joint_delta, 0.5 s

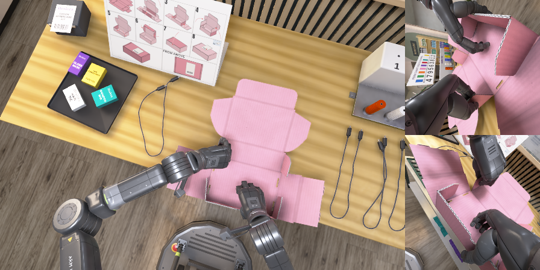R joints 22 7 -38 114 12 -94 21, 397 -6 880, -10 1 -100, 91 41 -9, 61, tips 15 7 124, 21 81 125, 4 84 124, -13 78 122, -28 80 109. L joints 48 40 -56 100 57 -49 -51, 539 121 919, 61 8 -79, -7 100 5, 0, tips 15 -38 123, 21 -50 125, 4 -51 124, -14 -49 123, -28 -49 109. Torso joints 344. Base. Camera 369 112 1823, 21 8 -97, 31 -95 -1

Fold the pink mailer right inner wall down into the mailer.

R501499500487504497498498t500502500i500499500m500500501r500500500l500500499 L472512504544428521537500t505465481i498520490m501508495r503509496l500500500 B500500500
